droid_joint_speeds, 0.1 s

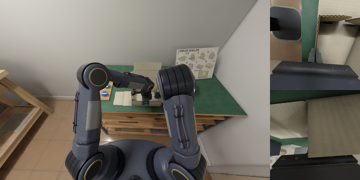R joints -44 50 -53 122 -24 -27 36, 542 -188 41, 74 1 -67, -1 100 0, 3. L joints -28 51 12 91 -32 55 -31, 432 -59 41, 1 0 -100, 100 1 1, 3. Torso joints 466. Base. Camera 47 3 656, 65 2 -76, 3 -100 0

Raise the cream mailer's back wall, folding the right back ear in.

[0.10, -0.13, 0.18, -0.08, -0.21, 0.37, 0.08, 1.00, 0.00, 0.00, 0.00, 0.00, 0.00, 0.00, 0.00, 1.00, 0.000, 0.000, 0.000, 0.00]
